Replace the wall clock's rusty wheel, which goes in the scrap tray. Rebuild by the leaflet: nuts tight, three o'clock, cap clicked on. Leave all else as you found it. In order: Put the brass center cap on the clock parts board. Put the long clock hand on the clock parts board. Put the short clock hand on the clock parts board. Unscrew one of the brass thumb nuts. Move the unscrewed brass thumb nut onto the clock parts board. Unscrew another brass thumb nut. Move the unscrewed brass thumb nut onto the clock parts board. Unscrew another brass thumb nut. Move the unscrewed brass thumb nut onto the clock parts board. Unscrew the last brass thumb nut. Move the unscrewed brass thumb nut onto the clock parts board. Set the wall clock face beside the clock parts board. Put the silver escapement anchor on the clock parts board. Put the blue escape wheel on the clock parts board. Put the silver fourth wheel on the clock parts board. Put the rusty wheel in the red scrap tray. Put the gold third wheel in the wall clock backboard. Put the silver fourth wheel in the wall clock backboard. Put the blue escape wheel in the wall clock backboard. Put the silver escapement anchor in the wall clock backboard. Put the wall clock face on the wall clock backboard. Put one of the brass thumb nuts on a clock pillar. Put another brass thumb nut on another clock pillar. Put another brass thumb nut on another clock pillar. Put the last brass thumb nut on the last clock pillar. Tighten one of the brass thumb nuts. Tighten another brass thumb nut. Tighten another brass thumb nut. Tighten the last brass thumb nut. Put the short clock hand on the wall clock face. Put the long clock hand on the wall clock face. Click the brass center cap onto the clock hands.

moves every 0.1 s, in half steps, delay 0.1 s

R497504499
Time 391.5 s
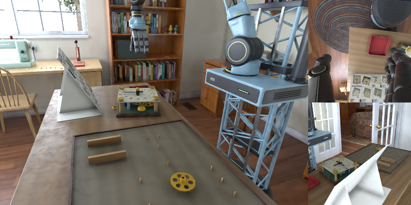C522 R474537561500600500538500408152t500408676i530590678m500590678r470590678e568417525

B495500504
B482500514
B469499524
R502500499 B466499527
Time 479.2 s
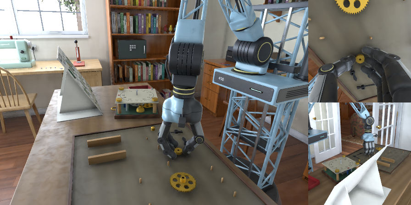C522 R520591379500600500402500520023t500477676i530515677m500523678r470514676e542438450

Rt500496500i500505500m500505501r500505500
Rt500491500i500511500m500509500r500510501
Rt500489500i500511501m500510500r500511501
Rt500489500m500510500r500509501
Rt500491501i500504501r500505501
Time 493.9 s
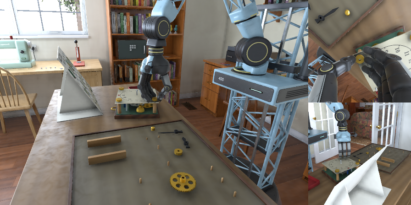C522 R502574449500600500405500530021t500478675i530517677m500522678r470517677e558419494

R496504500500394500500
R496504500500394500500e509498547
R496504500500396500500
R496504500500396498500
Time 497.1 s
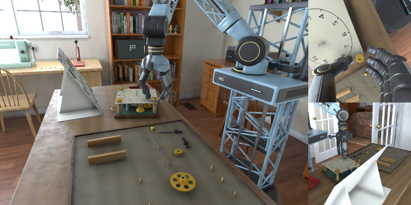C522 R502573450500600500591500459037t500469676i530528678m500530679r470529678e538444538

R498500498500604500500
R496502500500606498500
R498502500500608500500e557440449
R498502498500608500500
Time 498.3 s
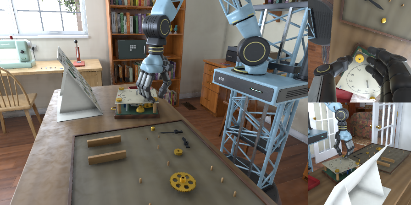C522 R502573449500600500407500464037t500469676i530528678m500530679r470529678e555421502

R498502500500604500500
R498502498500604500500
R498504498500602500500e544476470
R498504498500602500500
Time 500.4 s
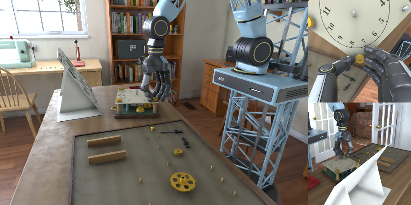C522 R502574449500600499576501565022t500477675i530519677m500523678r470519677e565417478

R498502500502496498500t500507498i500498500m500494499r500498500
R498504500502490498500
R498504498500478500500
R498502500498460500500m500493498
R498502500500436500500t500507498i500499500r500499500
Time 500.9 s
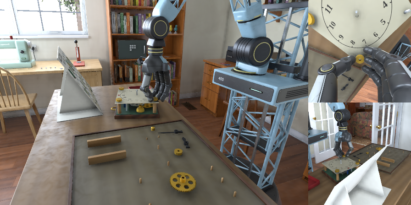C522 R502574449500600500571500570021t500478675i530518677m500523678r470517677e564417478

R498504500500416500500
R498504498500404500500e516490537
R498504500500400500500
R498504500500398500500
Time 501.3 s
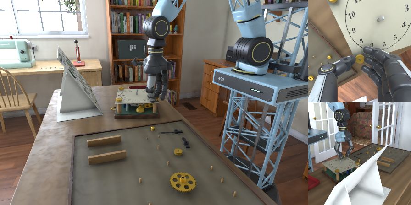C522 R502574449500600500525500597021t500478675i530517677m500522678r470517677e563417482

R498504500500398500500
R498504500500398500500
R498504500500400498500e514492541
R498504500498400498500
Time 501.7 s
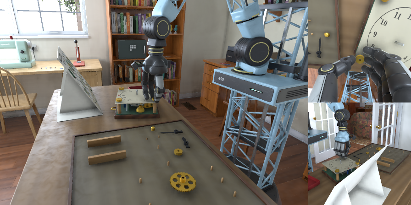C522 R502574449499600500456499590021t500478676i530517677m500522678r470516677e561418487

R496504502498398498500
R496504500500396500500
R496504500500396500500e512494541
R496504500500396500500
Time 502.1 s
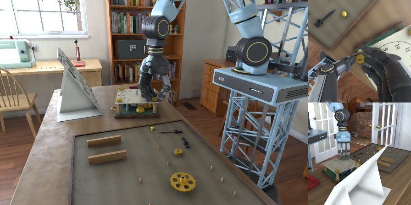C522 R502574449500600500408500538021t500478676i530517677m500522678r470516677e558420494

R496504500498396500500
R496504498498394500500e509500547
R496504500500394500500
R494504500500394500500
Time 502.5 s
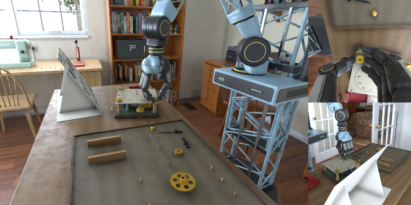C522 R502574449500600500406500467021t500478676i530517677m500522678r470516677e555422503

R496504498500394500500e503506554
R496504498500394500500
R494504498500394500500
R496504496500392498500e499518562
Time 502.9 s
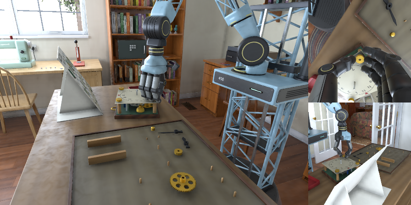C522 R502574450500600500453500412021t500478676i530517677m500522678r470516677e550426513

R496506498500392498500
R496506498498392500500
R496504496498394500500e494524566
R496504496500394500500
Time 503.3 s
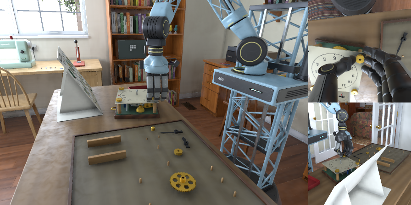C522 R502574450500600500527500404021t500478676i530517677m500523678r470516677e545433524

R496506496500394500500e490536566
R498504496500396500500
R498504496500398500500
R498504496500408500500t500504499m500496499e493534554
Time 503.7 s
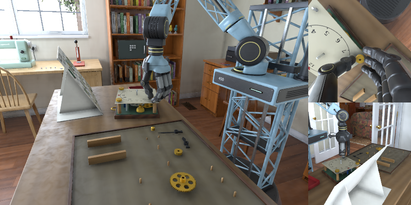C522 R502574450500600500585500447021t500478676i530517677m500523678r470516677e539442536

R500504496500422500500t500499500m500499500
R500506498500448498500i500501500m500501500r500501500
R500506498500476498500t500499500
R498504496500494500500t500499500i500502500m500501500r500502500
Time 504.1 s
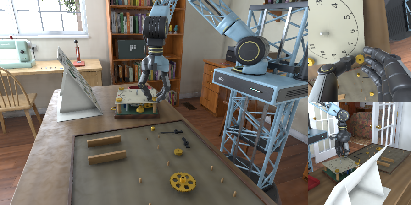C522 R502574450500600500600500499023t500477676i530517677m500523679r470516677e534451543

Rt500499500i500502500m500502500r500502500
Rt500495500i500506500m500505500r500506500
Rt500491500i500510501m500507500r500510501
Rt500493500m500504500r500509501
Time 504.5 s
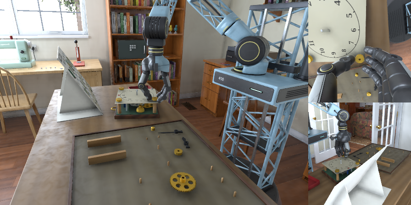C522 R502574449500600500600500501027t500475676i530519677m500525679r470519677e534451543

Rt500496500
Ri500503500m500500499r500503500
R498502500500510500500r500502500
R498498500500528500500
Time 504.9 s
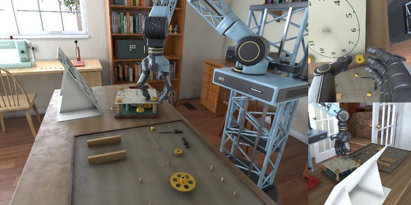C522 R502574449500600500600500501037t500469676i530528678m500529678r470528678e534451543

R498496498500554500500
R498498498500578498500e547444477
R498500498500594498500
R496500498500600500500e554436461
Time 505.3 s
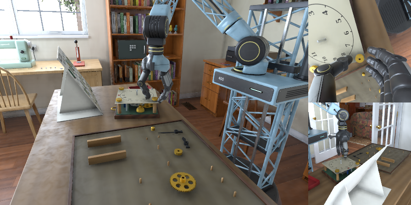C522 R502573450500600500595500468037t500469676i530529678m500529678r470529678e537445539

R496500498500604500500
R498502500500604500500
R496504500500606500500e557438449
R498502498500608500500
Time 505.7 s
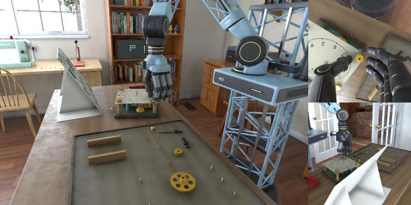C522 R502573450500600500550500413037t500469676i530529678m500529678r470529678e543435528

R498502498500608500500
R498502500500608500500e557448447
R498502498500608500500
R496504500500608500500
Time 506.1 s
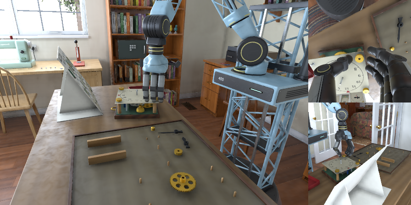C522 R502573449500600500477500403037t500469676i530529678m500529678r470529678e549427516

R496502498500608500500e553462453
R498502498500608500500
R498502500500606500500
R498504498500604500500
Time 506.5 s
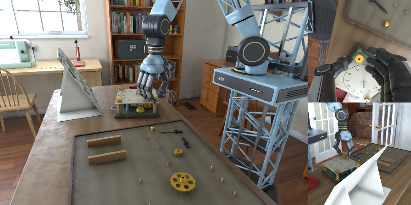C522 R502573450500600500416500446037t500469676i530529678m500529678r470529678e554423506

R498504498500604500500e546472465
R496502500500604500500
R498502500500602500500
R498502498500602500500
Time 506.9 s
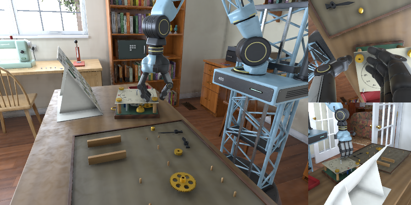C522 R502573450500600500401500516037t500469676i530529678m500529678r470529678e558420498

R498504498500604500500e542480472
R496504498500604500500
R496506498500600500500
R498504498502598500500t500501500r500499500
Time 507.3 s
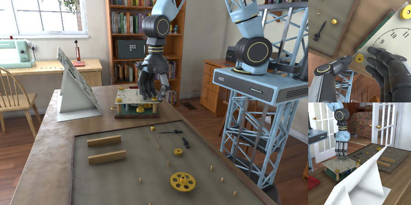C522 R502573449500600500437500578037t500469676i530529678m500529678r470529678e560418491

R498506500502594500500t500505500i500496500m500496500r500496500
R498508500500586500500t500508500i500493500m500493500r500492500e533486484
R498508498500566500500t500505500i500490500m500490500r500494500e528486494
R498506498500546500500t500505500i500495500m500495500r500495500
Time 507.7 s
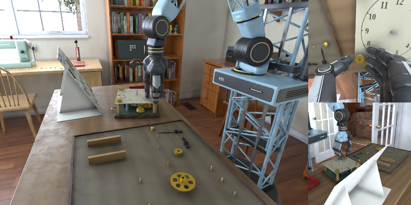C522 R502573449500600500498500600031t500472676i530526678m500527678r470526678e562418484

R498504498500524500500t500505500i500495500m500495500r500495500
R498504498500510500500t500502500i500501500m500499500r500499500
Rt500504498i500499499m500498499r500499499
Rt500507497i500499499m500496498r500499499
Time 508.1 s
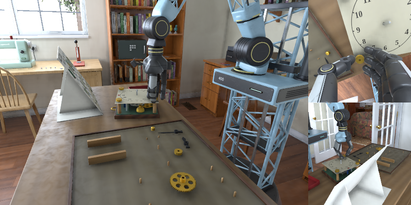C522 R502574449500600500520500598023t500476676i530520678m500523678r470520678e562417483

Ri500498499
R498504500500498500500t500507498i500497500m500494499r500497500
R498504500500492500500t500506498m500494499
R498504500500482500500
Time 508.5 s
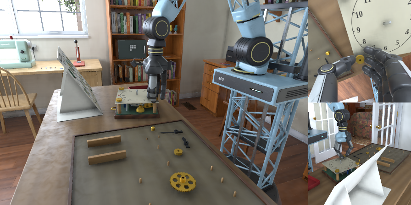C522 R502574449500600500519500598021t500478675i530518677m500523678r470518677e562417483

R498504500500464500500m500493498
R498504500500444500500t500507498
R498504500500422500500
R498504500500408498500
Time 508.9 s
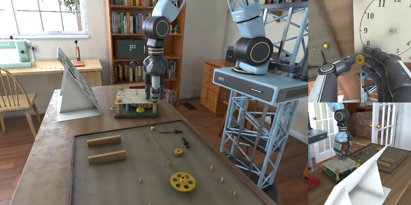C522 R502574449500600500490500599021t500478675i530517677m500523678r470517677e562418484

R498504500500402498500e514492541
R496504500498400500500
R496504502498398500500
R496504500500396500500
